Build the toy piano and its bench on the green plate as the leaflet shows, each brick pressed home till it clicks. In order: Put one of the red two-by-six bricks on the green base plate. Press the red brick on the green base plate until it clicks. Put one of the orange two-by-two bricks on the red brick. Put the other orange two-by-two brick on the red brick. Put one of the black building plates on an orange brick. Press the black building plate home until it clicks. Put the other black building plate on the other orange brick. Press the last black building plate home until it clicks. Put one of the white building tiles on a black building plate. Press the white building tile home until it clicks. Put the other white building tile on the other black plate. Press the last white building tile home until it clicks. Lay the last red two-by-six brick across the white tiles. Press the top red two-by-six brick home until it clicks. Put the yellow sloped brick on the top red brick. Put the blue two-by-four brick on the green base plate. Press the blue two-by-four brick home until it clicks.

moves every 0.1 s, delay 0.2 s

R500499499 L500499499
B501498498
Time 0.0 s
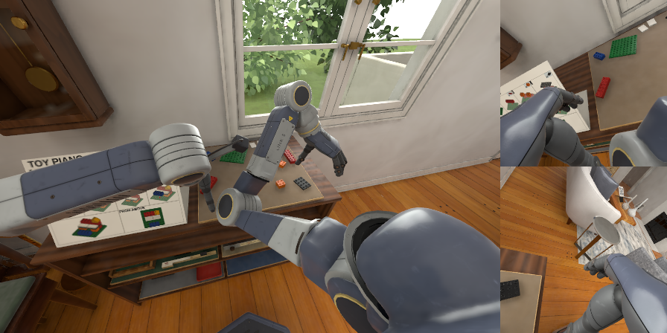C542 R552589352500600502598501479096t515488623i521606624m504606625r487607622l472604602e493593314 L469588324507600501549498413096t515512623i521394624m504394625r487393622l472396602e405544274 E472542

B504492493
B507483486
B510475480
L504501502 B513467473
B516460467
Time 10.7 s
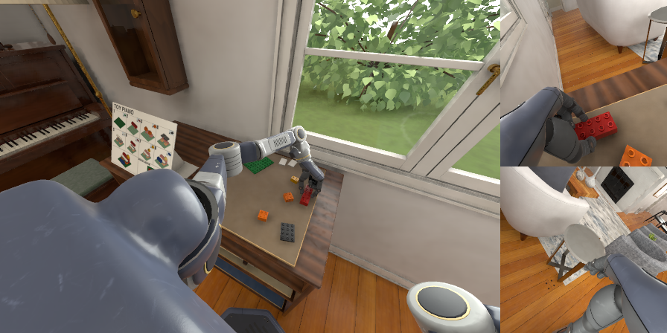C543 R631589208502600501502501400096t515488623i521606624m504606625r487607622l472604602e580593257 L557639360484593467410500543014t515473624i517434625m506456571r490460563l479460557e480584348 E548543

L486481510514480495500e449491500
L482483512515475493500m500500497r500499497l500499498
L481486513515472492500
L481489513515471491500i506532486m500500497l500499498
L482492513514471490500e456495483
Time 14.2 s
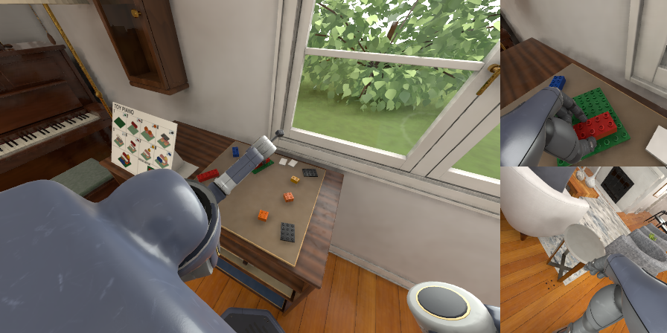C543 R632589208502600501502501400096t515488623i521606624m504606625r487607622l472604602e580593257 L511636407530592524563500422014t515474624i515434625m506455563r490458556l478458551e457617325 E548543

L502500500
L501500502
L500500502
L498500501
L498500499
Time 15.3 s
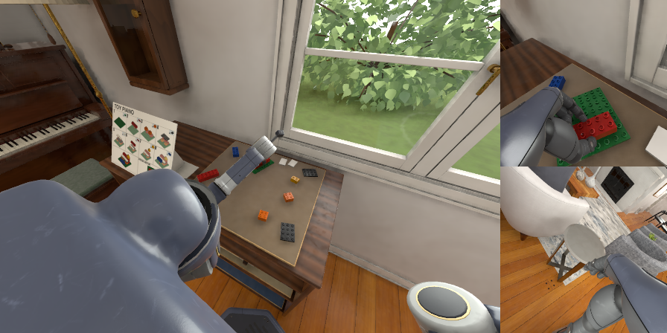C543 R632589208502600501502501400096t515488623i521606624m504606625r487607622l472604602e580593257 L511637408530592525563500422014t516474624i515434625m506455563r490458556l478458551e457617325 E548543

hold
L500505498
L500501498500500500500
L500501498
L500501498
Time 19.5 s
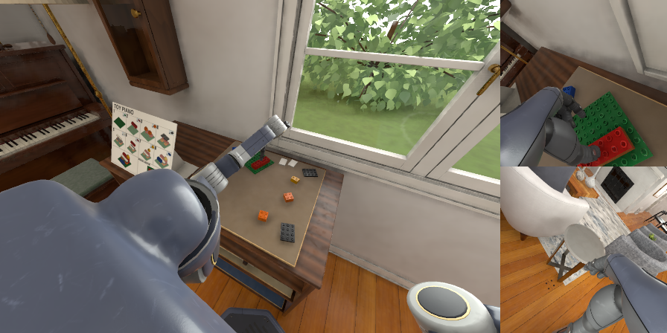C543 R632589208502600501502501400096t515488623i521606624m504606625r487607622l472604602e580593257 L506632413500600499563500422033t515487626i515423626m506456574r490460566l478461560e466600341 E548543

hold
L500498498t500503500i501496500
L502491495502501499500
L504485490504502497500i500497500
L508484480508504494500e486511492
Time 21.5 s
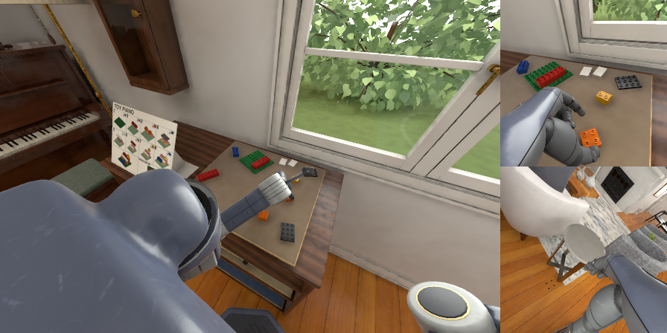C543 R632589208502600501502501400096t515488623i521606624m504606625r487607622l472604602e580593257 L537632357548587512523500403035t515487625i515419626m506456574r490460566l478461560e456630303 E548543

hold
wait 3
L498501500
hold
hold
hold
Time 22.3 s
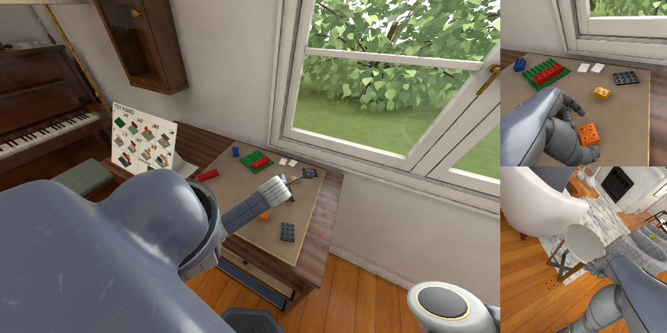C543 R632589208502600501502501400096t515488623i521606624m504606625r487607622l472604602e580593257 L537634356547587510522500402035t515487625i515419626m506456574r490460566l478461560e456631301 E548543

L500504499t500491500i500508500
L500509498t500487500i500512500
L500512498t500488500i500512500
L500512499t500488500i501513500
L500508499t500496499i501506499
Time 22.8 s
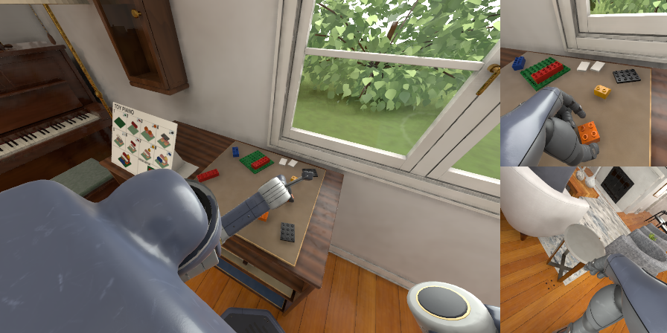C543 R632589208502600501502501400096t515488623i521606624m504606625r487607622l472604602e580593257 L537636356548587510521500402024t515481625i515426626m506456574r490460566l478461560e456632298 E548543

Lt501486496i502515496m500500498r500499498l501499498
Lt502474490i504526489m500500497r500500497
Lt503467487i505532486m500500497l501500497
L499500499m500500497r500500497l501500498
L499498499t503467487i505532486m500500497r500500497l501500498
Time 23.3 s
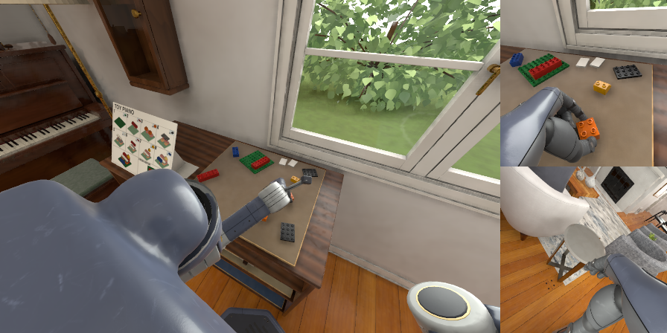C543 R632589208502600501502501400096t515488623i521606624m504606625r487607622l472604602e580593257 L537639356548587511522500402014t516474624i516433625m506456572r490460564l479460558e456633295 E548543

L498489500m500500497r500500497l500500498e499495514
L498477502500501500500m500500497r500500497l500500498
L496463505501503501500
L493454508501505501500m500500497r500499497l500499498e499480545
L489451514501509501500e494475545
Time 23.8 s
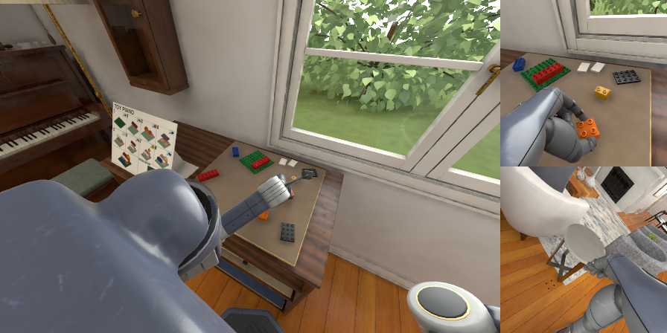C543 R632589208502600501502501400096t515488623i521606624m504606625r487607622l472604602e580593257 L537633357547588510521500402014t516473624i516433625m507456567r490460560l479460554e455631300 E548543

L485452521502512502500m500500497l500499498e489472539
L481458526503515502500e483473530
L479466530502517502500m500499498r500499499l500499499e479475521
L477474533502519502500e478478514
L475481536502521502500
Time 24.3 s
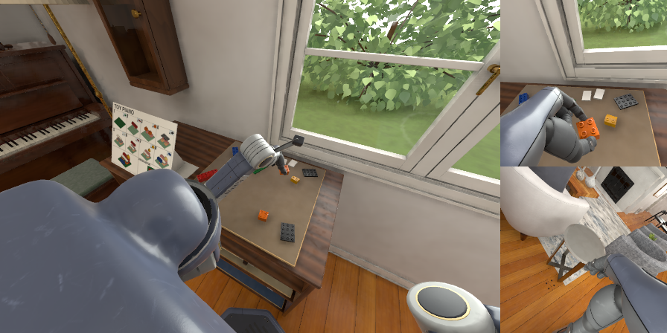C543 R632589208502600501502501400096t515488623i521606624m504606625r487607622l472604602e580593257 L529608368545589503499504400014t516473624i516433625m507456564r490459557l478459552e450618321 E548543

L474489537501522502500r500499499
L474496536500522502500
L475503536500522501500
L476509536499521500500
L477518534498520500500
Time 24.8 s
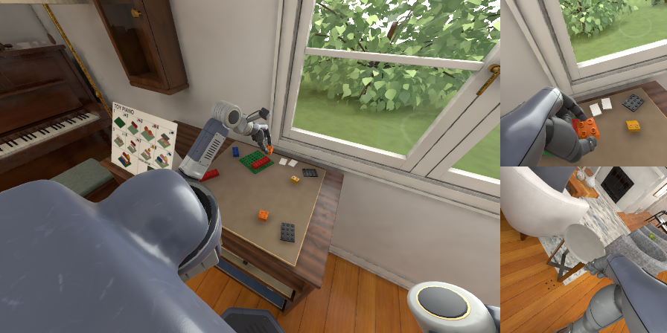C543 R632589208502600501502501400096t515488623i521606624m504606625r487607622l472604602e580592257 L515601388539591486459504409014t516473624i516433625m507455563r490458556l478458551e441606328 E548543

L477525532497520499500
L480533529497518499500e510484516
L483540525497515499500e513485515
L487545518498511499500e516492512
L491545511499507499500e516497508
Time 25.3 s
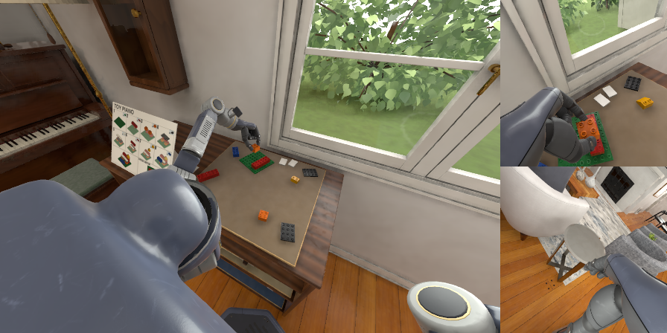C543 R632589208502600501502501400096t515488623i521606624m504606625r487607622l472604602e580592257 L503615405532589467429500430014t516473624i516433625m507455563r490458556l478458551e443597335 E548543

L495537505499503500500
L497526501500501500500
L498514499
hold
hold
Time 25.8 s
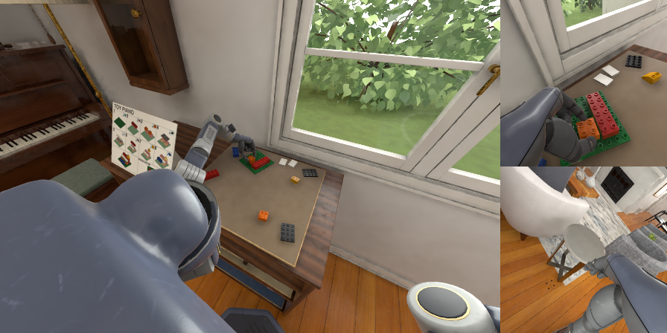C543 R632589208502600501502501400096t515488623i521606624m504606625r487607622l472604602e580593257 L499635410531587462422500437014t516473624i516433625m507455563r490458556l478458551e450596339 E548543

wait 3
L501498499
L501498498
L501498498
hold
hold
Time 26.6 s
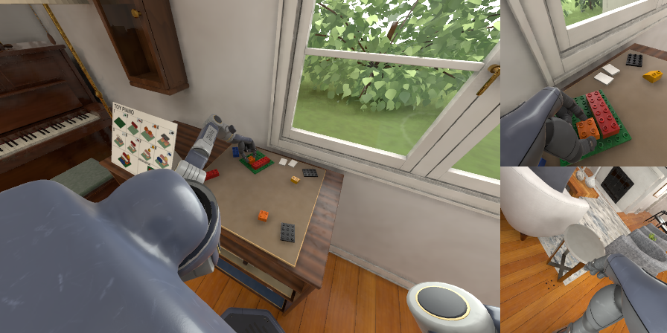C543 R632589208502600501502501400096t515488623i521606624m504606625r487607622l472604602e580593257 L499635410531587462422500437014t516473624i516433625m507455563r490458556l478458551e450596339 E548543

L501501498500499500500
L502503497
L501504497500499501500
L500503498
L501501497
L501501496
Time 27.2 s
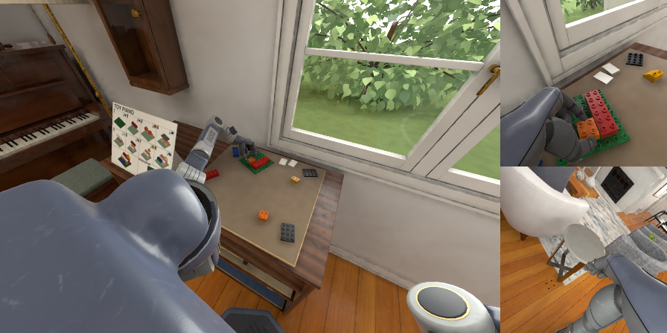C543 R632589208502600501502501400096t515488623i521606624m504606625r487607622l472604602e580593257 L500637409531587462423499436014t516473624i516433625m507455563r490458556l478458551e450598338 E548543

L500501496
L499500497
L501500498
L502500500
hold
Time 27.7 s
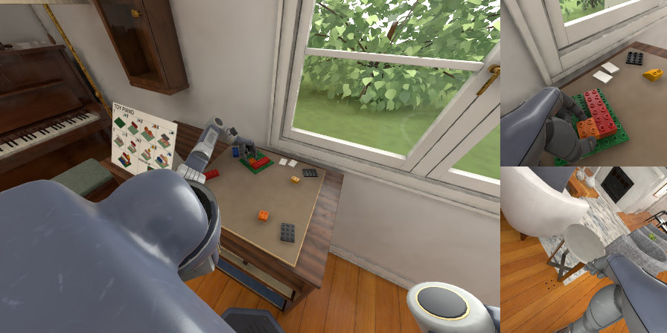C543 R632589208502600501502501400096t515488623i521606624m504606625r487607622l472604602e580593257 L500637409530588463423499436014t516473624i516433625m507455563r490458556l478458551e450599338 E548543

L500501499
L499504499
L499508498
L499511498500500501500
L499512498
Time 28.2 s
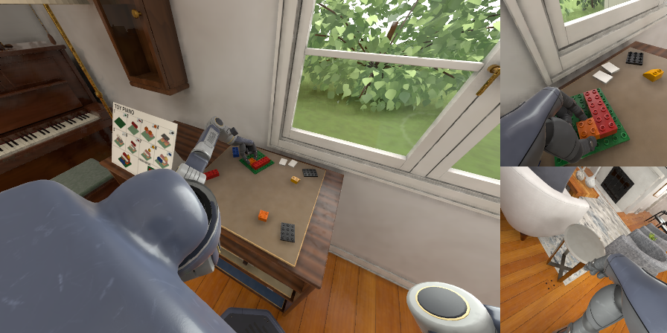C543 R632589208502600501502501400096t515488623i521606624m504606625r487607622l472604602e580593257 L500637409531588463423500436014t516473624i516433625m507455563r490458556l478458551e450599338 E548543

hold
hold
L500505498
L500500498
L500500498500500500500
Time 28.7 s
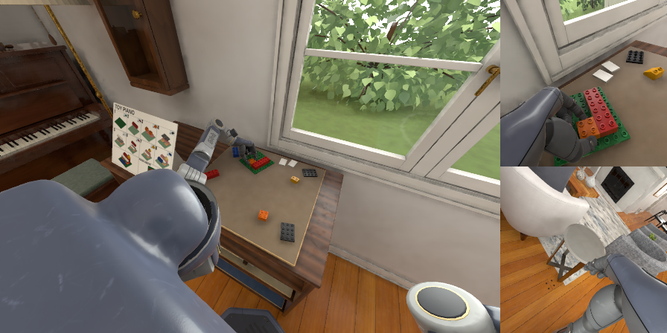C543 R632589208502600501502501400096t515488623i521606624m504606625r487607622l472604602e580593258 L500638410531588463423500436014t517473624i516433625m507455563r490458556l478458551e451599339 E548543

L500500498
hold
hold
L500499499t502475492i503525491r500499500
Lt501491498i501509498r500499500
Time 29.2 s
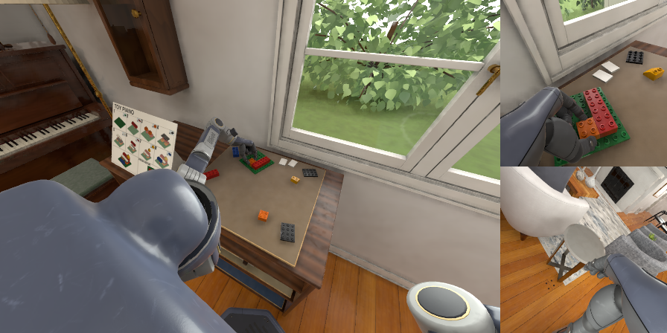C543 R632589208502600501502501400096t515488623i521606624m504606625r487607622l472604602e580593257 L500638409530588463423500436014t516473624i516433625m507455563r490458556l478458551e450599338 E548543

Lt500501500i500499500r500501500
L500499499t500502500i501498500r500501500
L500498499t500503500i500497500
L500496498t500503500i500496500
L501489494502501499500t500512500i500488500m500501505r500500503l500501501
L501482489505502499500i500490500m500502507r500501504l501502505
L502478479511506499500m500501508r500501507l500501504e483515481
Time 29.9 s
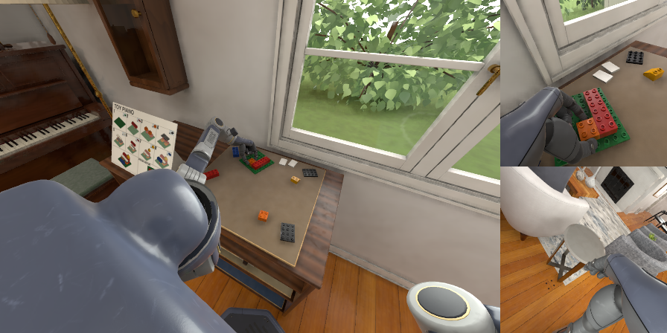C543 R632589208502600501502501400096t515488623i521606624m504606625r487607622l472604602e580593257 L500637409530588463423499436020t516477624i516429625m507455563r490458556l478458551e450599338 E548543

L504478467517509498500t499503500m500500506l500501503e480523473
L506482458520512498500i499499500m500499504r500501504l500500502e483528467
L507486453521514499500r500500502
L507490450519516500500r500500502l501500502
L507493450517517502500m500500501
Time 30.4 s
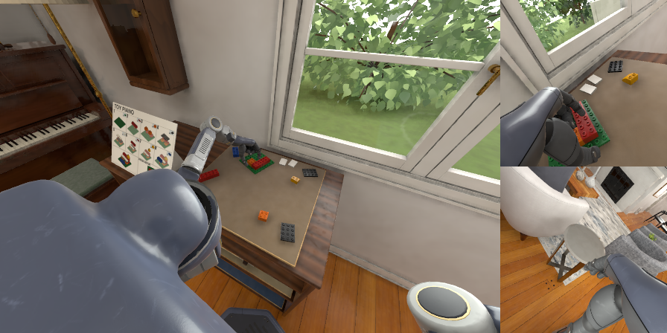C543 R632589208502600501502501400096t515488623i521606624m504606625r487607622l472604602e581593257 L502627396529594482416516449035t515488625i515419625m507457573r490460564l478460556e442609326 E548543

L508497449514518503500l500500502
L508499449512519504500e499513477
L508501449509519506500
L508503449505520508500
L508506449502520509500
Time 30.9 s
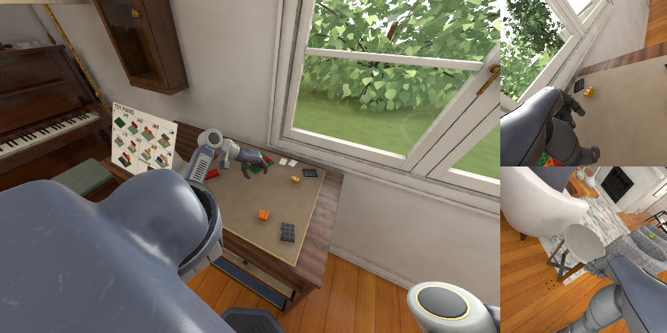C543 R632589208502600501502501400096t515488623i521606624m504606625r487607622l472604602e580593257 L506624370523597504404523485036t515488625i515419625m507456574r490460566l478460559e440621309 E548543

L508508451500519510500l501501500
L507511456498518510500e500500501
L506513462497516510500
L504514473497511507500
L503513484498507504500
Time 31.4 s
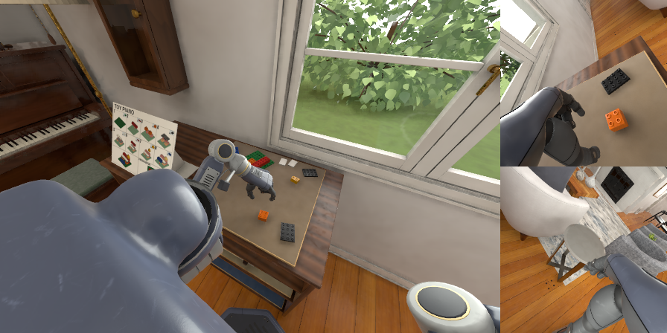C543 R632589208502600501502501400096t515488623i521606624m504606625r487607622l472604602e580593257 L510628343508600504402507521036t515488625i515419625m507456574r491460566l479461559e441624304 E548543

L501508492499503502500
hold
hold
hold
hold
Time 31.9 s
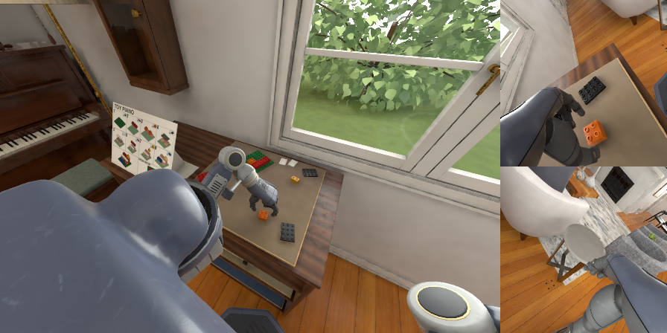C543 R632589208502600501502501400096t515488623i521606624m504606625r487607622l472604602e580593257 L511633335500600500405500532036t515488625i515419625m507456574r491460566l479461559e443625303 E548543

hold
L499500500
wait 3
L499504499t500492500i500508500
L499509498t500488500i500512500
L499512498500500501500t500489500i500512500
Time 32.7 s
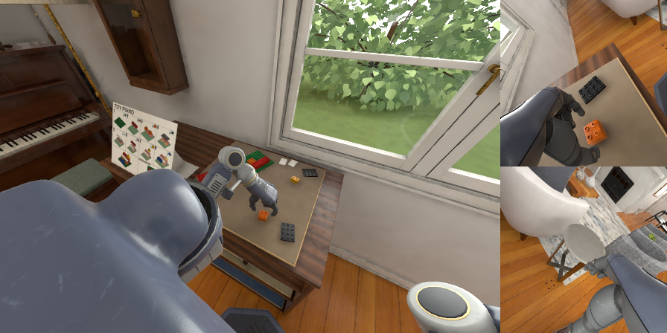C543 R632589208502600501502501400096t515488623i521606624m504606625r487607622l472604602e580593257 L511634335500600500405500532035t515488625i515419625m507456574r491460566l479461559e442625303 E548543

L500513499t500489500i501513500
L500508499t500490500i500506500
Lt500500499i500502499
Lt501488496i502513496m500500498r500500499l500499499
Lt503476492i505525491m500500497r500500497l500500498
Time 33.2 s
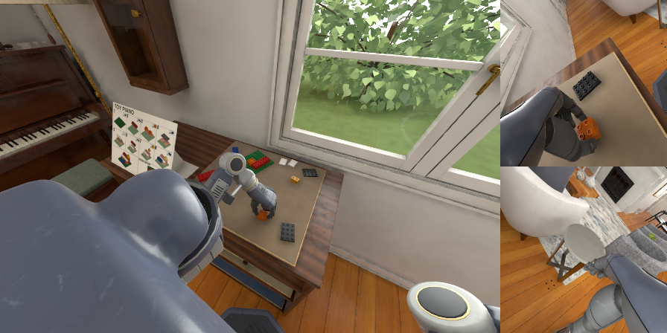C543 R632589208502600501502501400096t515488623i521606624m504606625r487607622l472604602e580593257 L511639335500600500405500532016t515475625i515432626m507456574r491460566l479461559e444627299 E548543

Lt504467487i506532486m500500497l500500497
L499498499t504468488m500500497r500500497l501500497
L499488500t504468488i504532486m500500497r499500497
L500475502501500499500m500500497l501499498
L500462506503498498500m500500497r500500497l500500498
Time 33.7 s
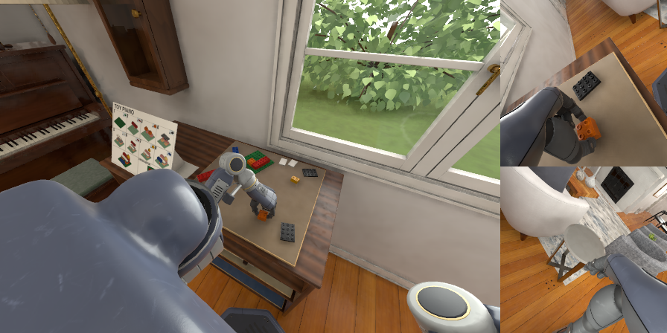C543 R632589208502600501502501400096t515488623i521606624m504606625r487607622l472604602e580593257 L511638335499600500405499532014t515474624i515434625m507456570r491460562l479461556e444627299 E548543

L499454511506495496500e490480529
L499453518509492494500m500500497r500499497l500500498
L499456525511490492500
L499461532513489491500m500500497l500499498
L500468536514487491500r500499498
